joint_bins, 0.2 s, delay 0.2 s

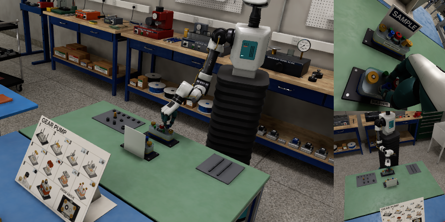R joints 6 11 100 -12 -76 39, 464 -349 88, 1 0 -100, 80 -61 1, 2, tips 16 35 124, 16 60 124, 7 45 63, -10 42 56, -22 42 51. Torso joints 451. Base. Camera 1978 -21 905, -88 -20 -43, -26 96 9

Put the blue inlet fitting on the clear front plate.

128 128 128 128 128 128 0 128 127 128 128 129 128 128 128 128 128 129 127 128 128 128 128 128 128 128
